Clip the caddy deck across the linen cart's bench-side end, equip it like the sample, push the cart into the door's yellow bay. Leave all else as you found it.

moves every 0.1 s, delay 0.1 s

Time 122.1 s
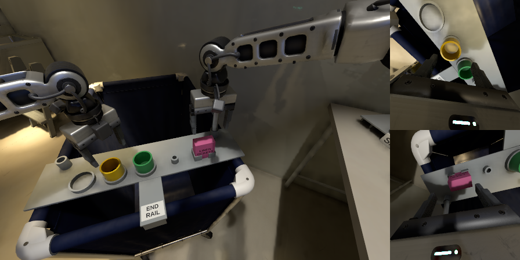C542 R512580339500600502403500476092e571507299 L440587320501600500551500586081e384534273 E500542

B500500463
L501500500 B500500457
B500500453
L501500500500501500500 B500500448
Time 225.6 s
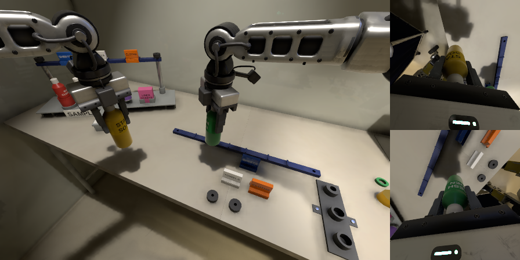C543 R517571334500600501537501407046e577513299 L450566328500600500573500569046e395508280 E500542

R525473483 L520472501500491500500
R516482489 L514481501500495500500
R508490494 L507490500500497500500
R503495498
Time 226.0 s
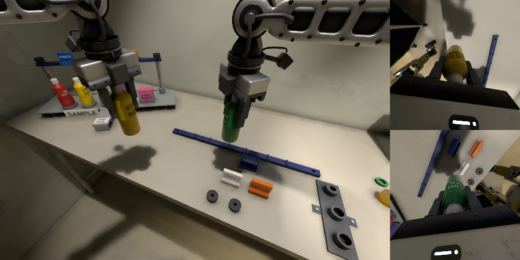C542 R526562328500600500537500407046e589508293 L457555329500600500565500576046e401502283 E500542

hold
hold
hold
B500500501
B500500505
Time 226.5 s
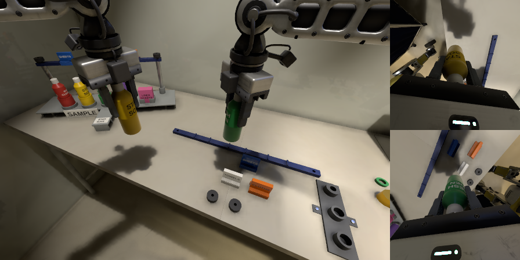C543 R526561327500600500537500407046e589507292 L458555329500600500564500577046e402502283 E500542

B500500511
B500500517
B500500523
L499499500 B500500529
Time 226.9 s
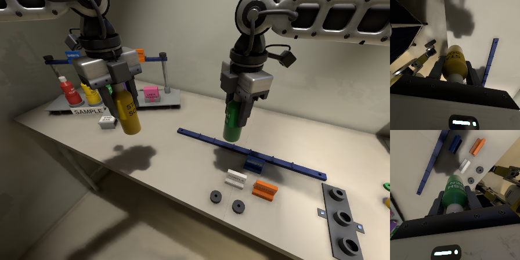C543 R526561327500600500537500407046e590507292 L458555329500600500564500577046e402502284 E500542

R499500500 B500500534
B500500539
B500500544
B500500549
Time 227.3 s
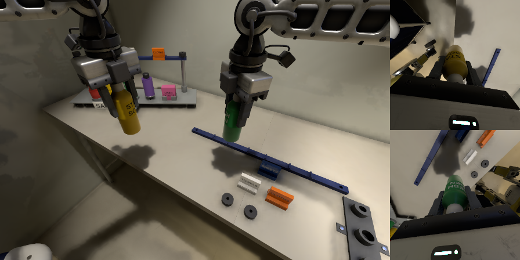C543 R526561327500600500537500407046e590507291 L457555329500600500564500577046e403502285 E500542

B500500554
B500500558
B500500562
L499499499 B500500566
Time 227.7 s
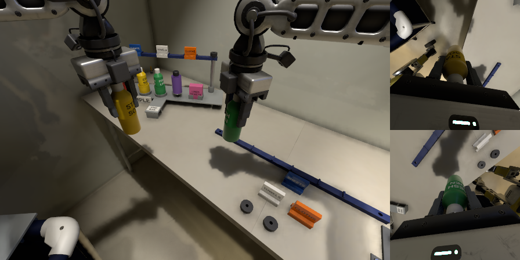C543 R526561327500600500537500407046e589507292 L457555329500600500564500577046e402502283 E500542

R499499500 B500500570
B500500573
B500500575
B500500578
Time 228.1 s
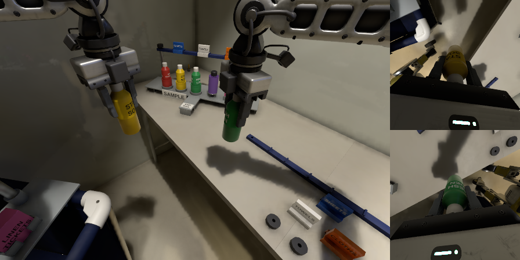C543 R526561327500600500537500407046e591507290 L457555329500600500564500577046e403502286 E500542

B500500580
B500500582
B500500583
B500500584
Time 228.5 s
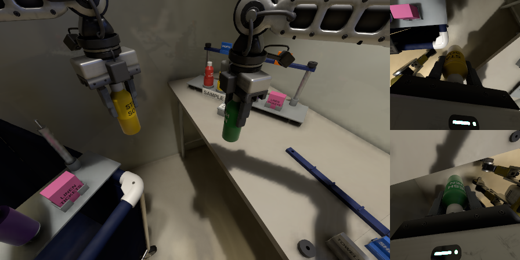C543 R526561327500600500537500407046e591507290 L457555329500600500564500577046e404502286 E500542

B500500584
B500500584
B500500584
B500500583
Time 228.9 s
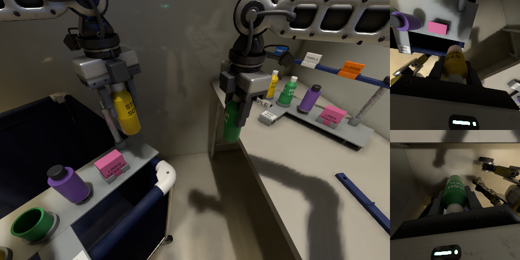C543 R526561327500600500537500407046e589507293 L457555329500600500564500577046e401502283 E500542

B500500582
B500500580
B500500578
B500500576
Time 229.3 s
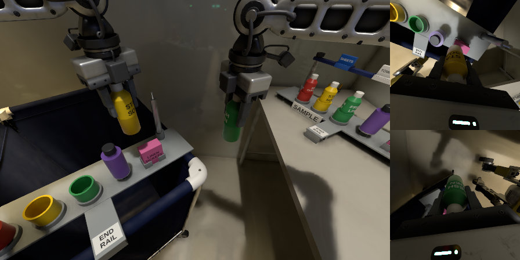C543 R526561327500600500537500407046e591507290 L457555329500600500564500577046e403502286 E500542

B500500574
B500500571
B500500567
B500500563
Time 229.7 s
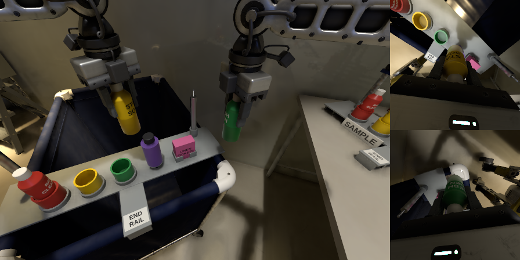C543 R526561327500600500537500407046e591507290 L457555329500600500564500577046e403502285 E500542

B500500559
B500500555
R501499499 B500500550
L501499500 B500500545
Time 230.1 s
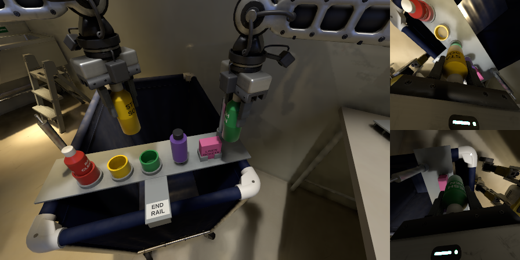C543 R526561327500600500537500407046e590507291 L457555329500600500564500577046e403502285 E500542

B500500540
B500500535
B500500530
B500500525
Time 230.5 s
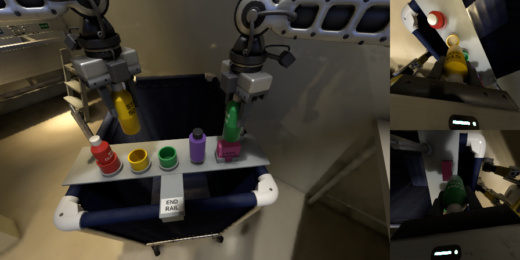C543 R526561327500600500537500407046e590507291 L457555329500600500564500577046e402502284 E500542

L501500500 B500500519
B500500513
R501499500 L501499500 B500500507
hold
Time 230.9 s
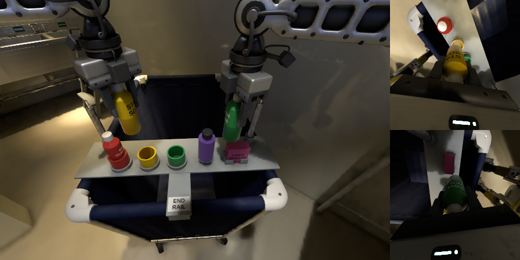C543 R526561327500600500537500407046e589507292 L458555329500600500564500577046e402502283 E500542

hold
L501505500
L503513501500501500500
L506526502500502500500
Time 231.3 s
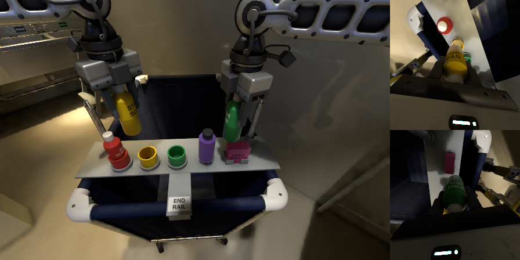C542 R526561327500600500537500407046e589507292 L458557329500600500564500577046e402502283 E500542

L508536502500502500500
L508539502500502500500
L507535502500502500500
L504526501
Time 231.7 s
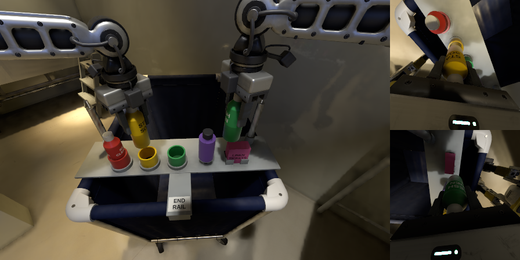C543 R526561327500600500537500407046e589507292 L461572330500600499567501575046e403508287 E500542

L502517500e501504502
L500507500
L500501500
hold
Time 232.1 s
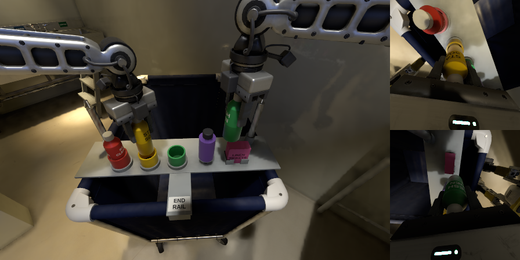C543 R526561327500600500537500407046e589507292 L462579330500600500567500574046e404511289 E500542

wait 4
L499499499
hold
hold
hold
L501502500
L501505499
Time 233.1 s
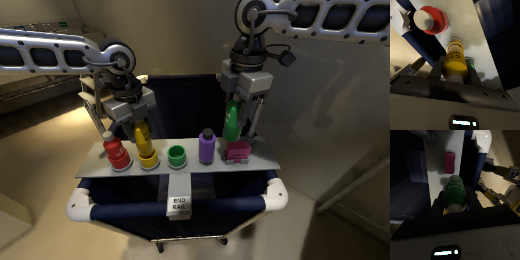C543 R526561327500600500537500407046e589507292 L462579330500600500567500574046e404511289 E500542

L500506499
L500506499500500499500
L500506500
L500504500
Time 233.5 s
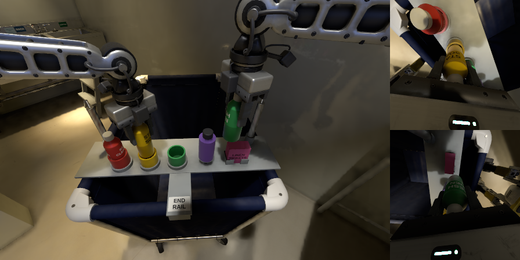C543 R526561327500600500537500407046e589507292 L462581330500600500567500574046e404512289 E500542

L500502500
hold
hold
hold
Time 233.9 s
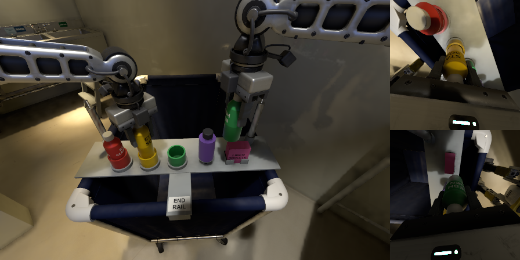C543 R526561327500600500537500407046e589507292 L462583330500600500567500574046e404513289 E500542

L500504500
L500511500
L500520500
L500524500
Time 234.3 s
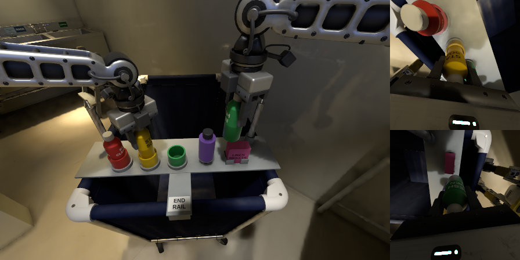C542 R526561327500600500537500407046e589507292 L462586330501600500567500574046e404514290 E500542

L500520500
L500512500
L500505499
hold
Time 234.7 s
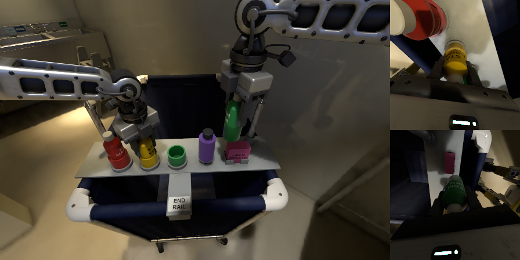C543 R526561327500600500537500407046e589507292 L462594330500600500567500574046e405518291 E500542

L500500500
L500500500500500500500
L500500500500500500522
hold
hold
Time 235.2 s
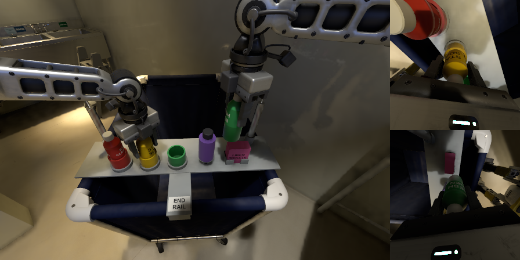C542 R526561327500600500537500407046e589507292 L462594330500600500567500574068e405518291 E500542

hold
R500498500
R500493500 L500494500
R497487500500499500500 L500486500
R489482501500497500500 L500472500e499486496
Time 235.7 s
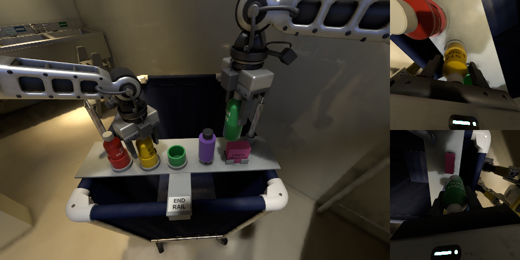C543 R526559327500600500537500407046e589507292 L462592330500600500567500574068e404518291 E500542

R479481502500493500500 L499461499e498480493
R464487503500488500500 L497453499e497478491
R452496504500485500500 L492453499
R446500505500483500500 L476466499
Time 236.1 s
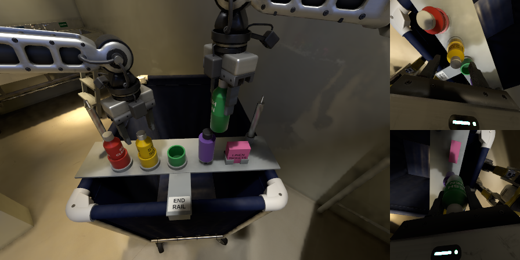C542 R514553329500600500549500413046e580504295 L461575330501600500567500574068e403510288 E500542

R446501505500483500500 L459482498
R448505505500484500500 L450492497
R454512504501485501500 L447496497
R471528503501490501500 L447498497e474507472
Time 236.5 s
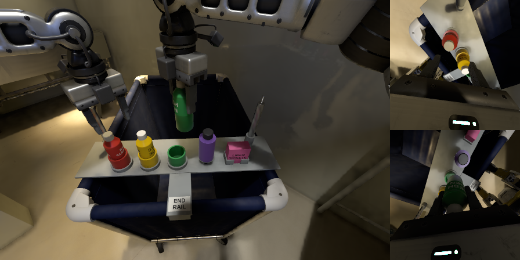C542 R491555331501600499569499428046e558506300 L443567329501600500567499574068e394509279 E500542

R488542502 L449499497e478507473
R497545501500499500500 L457504498e483509479
R500539500 L467509499e488509485
R500527500 L481512499
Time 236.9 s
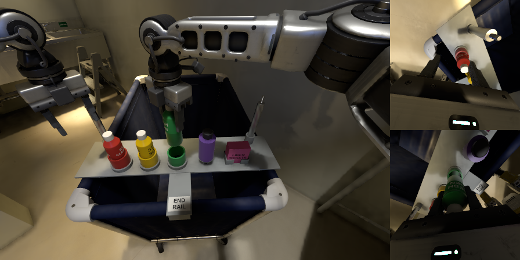C543 R485572331500600500574500433046e551514302 L422568328501600500567500574068e383513268 E500542

R501517500 L493512500
R501508500 L500508500
hold
hold
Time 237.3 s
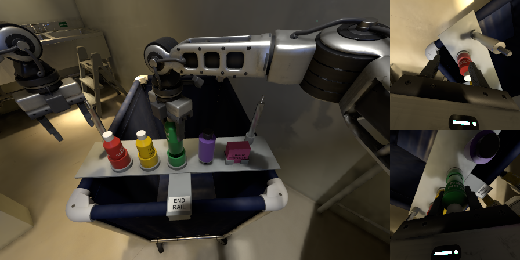C543 R485579331500600500574500433046e551518303 L419572327501600500567500574068e382515266 E500542

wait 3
R500502499500500501500
R499505499
R500507499
R500506500
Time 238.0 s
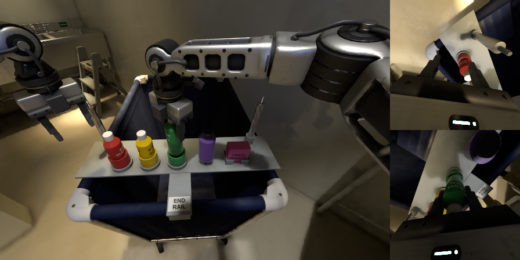C542 R485580331500600500574500433046e552519303 L419572327500600500567500574068e382515266 E500542

R500505500
R500504500
hold
hold
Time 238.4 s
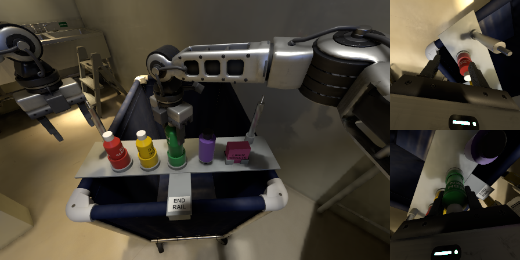C542 R485583331500600500574500433046e552520304 L419572327500600500567500574068e382515266 E500542

hold
R500505500
R500512500
R499520500
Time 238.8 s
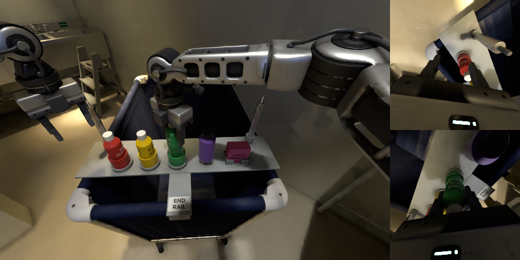C542 R485585331500600500574500433046e552521304 L419572327500600500567500574068e382515266 E500542

R499524500
R500520499
R500512499e500503500
R500505500
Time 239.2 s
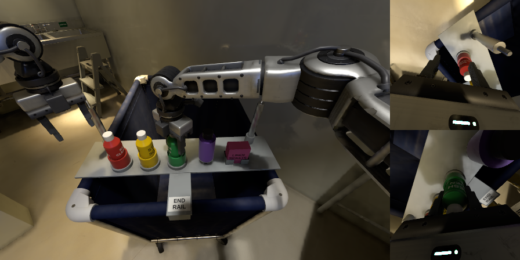C543 R485594331500600500574500433046e551525304 L419572327500600500567500574068e382515266 E500542

hold
R500500500
hold
R500501500500500501522
hold
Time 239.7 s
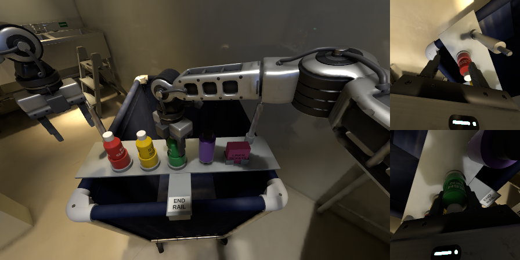C542 R485595331500600500574500433046e551526304 L419572327500600500567500574068e382515266 E500542

hold
hold
R500499500 L499499500
R500494500 L500496500
R500486500 L500492500
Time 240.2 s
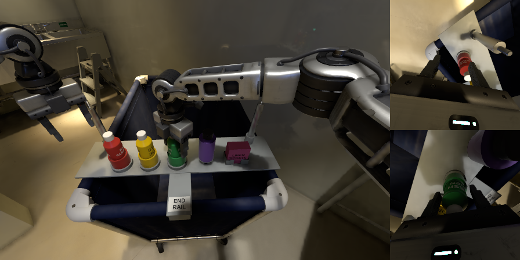C542 R485595331499600500574501433068e551526304 L419572327500600500567500574068e382515266 E500542

R500473500 L500488500
R501463500 L500485500
R501458500 L500483500
R500460500 L500483500
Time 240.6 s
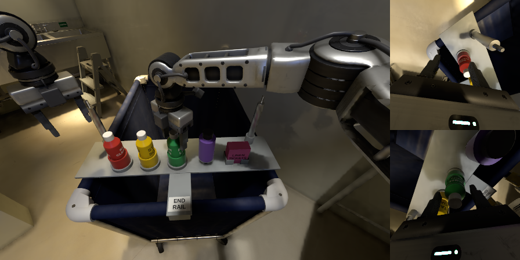C542 R485584331499600500574501433068e552520304 L419567327501600500567500574068e382514266 E500542

R500470500 L500486500
R500482500 L500491500
R500492500 L500495500
hold
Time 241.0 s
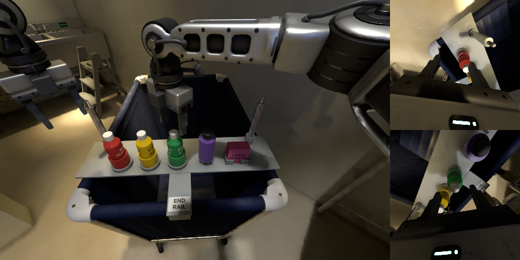C542 R485570331499600500574501433068e552514303 L419561327501600500567500574068e382512266 E500542

R500500500
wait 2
R500500500 B500500498
B500500494
B500500488
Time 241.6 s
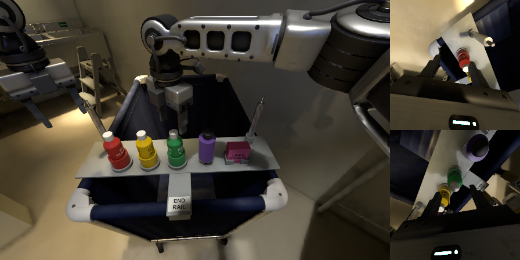C542 R485570331499600500574501433068e552514302 L419561327501600500567500574068e382512266 E500542

B500500483
B500500478
L501500500 B500500474
R501500500 B500500469
